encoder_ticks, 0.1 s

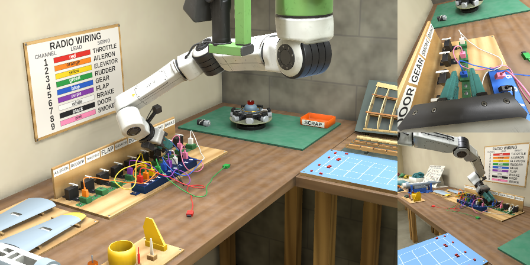R joints 19 85 -126 56 -119 89 130, 923 -120 70, 10 -80 -59, -99 -12 0, 28. Torso joints 510. Base. Camera -406 1360 756, 59 -74 -31, -79 -61 -3
2266,3016,619,2682,696,3064,3531,28,510,0,0,2048

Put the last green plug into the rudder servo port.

2342,3094,622,2871,687,3016,3527,28,510,0,0,2048
